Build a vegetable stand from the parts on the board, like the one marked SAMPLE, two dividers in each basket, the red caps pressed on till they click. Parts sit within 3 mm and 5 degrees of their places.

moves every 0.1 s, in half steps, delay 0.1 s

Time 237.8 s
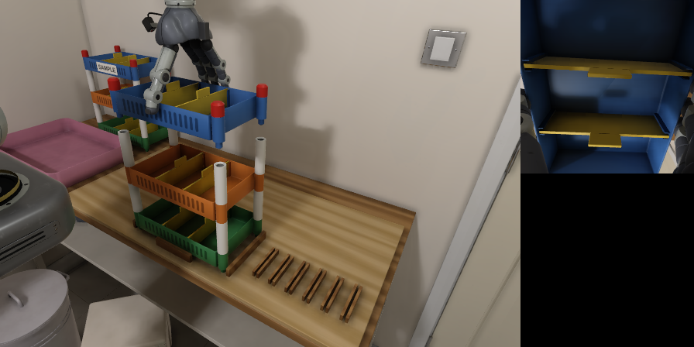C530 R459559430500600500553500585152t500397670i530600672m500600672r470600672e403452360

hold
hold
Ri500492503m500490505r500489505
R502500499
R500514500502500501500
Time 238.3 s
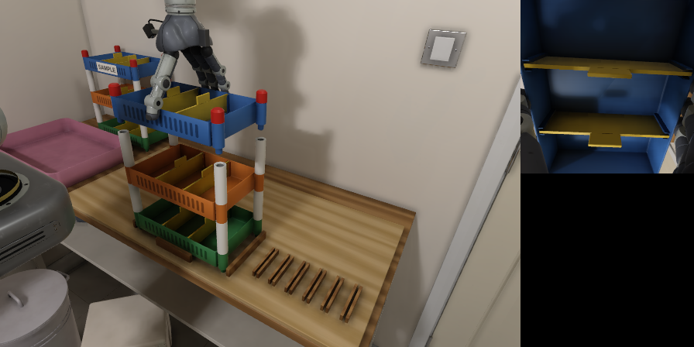C530 R460561430500600500553500585152t500397670i530600672m500600672r470600672e403452360

R500526500504500501500
R500524500
R499516498
R500510500
R500508500
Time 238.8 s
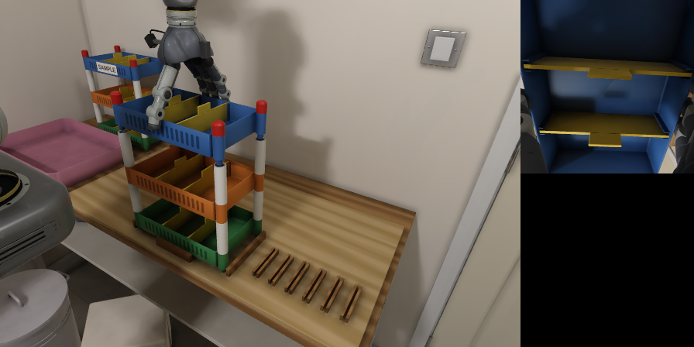C530 R460567430500600502553499585152t500397670i530600672m500600672r470600672e405453361

R500508500
R500508500
R498508499
R498508499
R500506500
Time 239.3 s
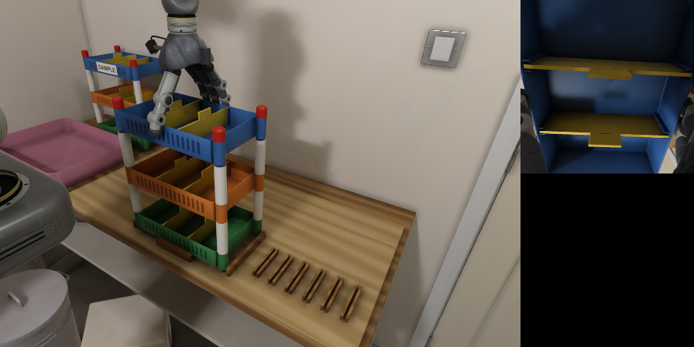C530 R459570430500600502553499585152t500397670i530600672m500600672r470600672e407453361

R500504500
hold
R500498500
hold
hold
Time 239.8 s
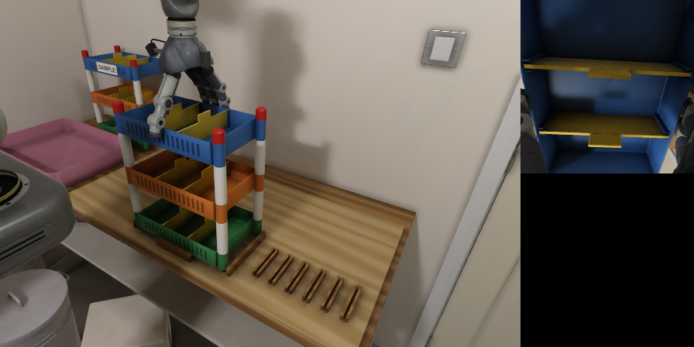C530 R460571430500600501553499585152t500397670i530600672m500600672r470600672e408453361

R500500500t500513507i500495503m500492504r500492504
Rt500504502i500498501m500497501r500497501
Rt500500499i500501499m500501499r500501499
Rt500498498i500502498m500502498r500502498
Rt500497498i500503498m500503498r500503498
Rt500496497i500504497m500504497r500504497
Rt500494496i500506496m500507495r500507495
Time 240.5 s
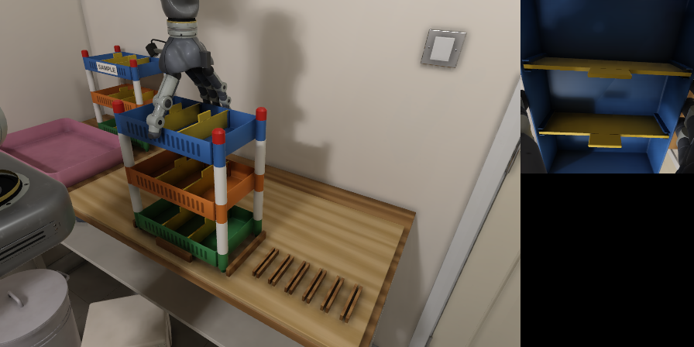C530 R459571430500600502553499585152t500394667i530603670m500603670r470603670e408453361

Rt500495496i500505496
Ri500504497
hold
hold
R500492500
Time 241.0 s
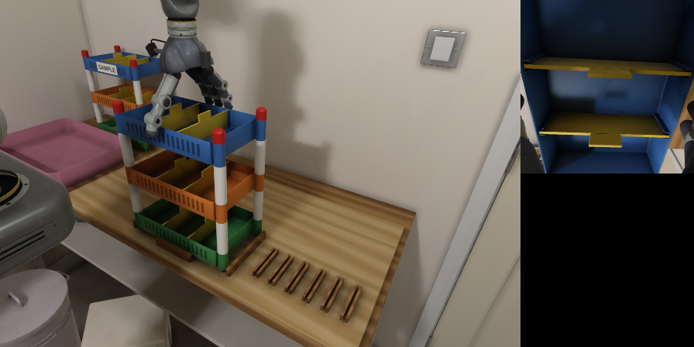C530 R459571430500600502553499585152t500389663i530609666m500609666r470609666e407453361

R500482500i500501500
R500462500
R499444498
R500426500
R500416500
